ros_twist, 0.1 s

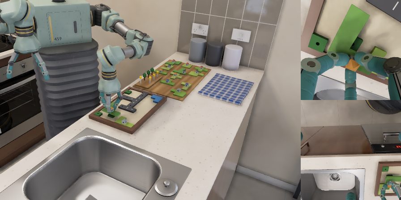R 424 -225 233, 0 0 -100, 0 100 0, 142, tips 0 -82 147, 71 41 147, -71 41 147. L 551 51 63, -1 2 -100, 1 100 1, 13, tips 0 15 146, 10 -6 144, -14 -9 146. Base. Camera 1512 -333 694, -74 45 -49, 50 87 5

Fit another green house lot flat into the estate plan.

right_twist: {linear: {x: 0.000, y: 0.000, z: 0.000}, angular: {x: 0.00, y: 0.00, z: 0.00}}
right_gripper: {position: 0.142}
right_thumb: {thumb_x: 0.000, thumb_y: 0.000, thumb_z: 0.000}
right_index: {index_x: 0.000, index_y: 0.000, index_z: 0.000}
right_middle: {middle_x: 0.000, middle_y: 0.000, middle_z: 0.000}
left_twist: {linear: {x: 0.003, y: -0.030, z: -0.039}, angular: {x: -0.01, y: 0.04, z: 0.10}}
left_gripper: {position: 0.001}
left_thumb: {thumb_x: 0.000, thumb_y: 0.000, thumb_z: 0.000}
left_index: {index_x: 0.000, index_y: 0.000, index_z: 0.000}
left_middle: {middle_x: 0.000, middle_y: 0.000, middle_z: 0.000}
cmd_vel: {linear: {x: 0.000, y: 0.000}, angular: {z: 0.00}}
